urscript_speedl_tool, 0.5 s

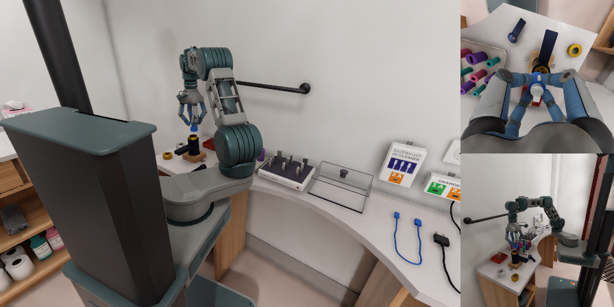R -172 346 970, 0 100 0, -41 1 91, 29, tips 0 -24 157, 23 0 157, 0 24 158, -25 0 157. Base. Camera 1351, 1 47 88, 100 -1 0

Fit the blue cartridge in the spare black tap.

speedl(in_tool([0.011, 0.015, 0.035, 0.01, 0.00, 0.01]), a=5)
rq_move(233)
set_thumb([0.000, 0.000, 0.000])
set_index([0.000, 0.000, 0.000])
set_middle([-0.002, -0.001, 0.000])
set_ring([0.000, 0.000, 0.000])
set_base([0.000, 0.000, 0.000])
